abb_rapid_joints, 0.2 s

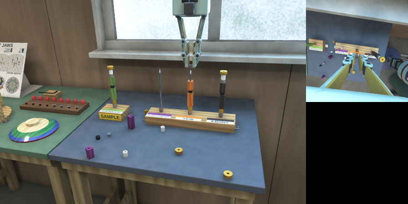R joints 18 29 109 0 42 73, 699 -219 256, 0 0 -100, -100 1 0, 14. Torso joints 156. Base. Camera 562 721 515, 27 -87 -41, -96 -28 -5
MoveAbsJ [18.1,28.9,108.7,-0.1,42.4,72.7], vmax, fine, tool0;
g_MoveTo 13.6;
Set_torso [155.6];
Set_base [0.0,0.0,0.0];

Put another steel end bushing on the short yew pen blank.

MoveAbsJ [18.0,29.0,108.8,-0.2,42.2,72.9], vmax, fine, tool0;
g_MoveTo 8.9;
Set_base [0.1,0.0,0.0];
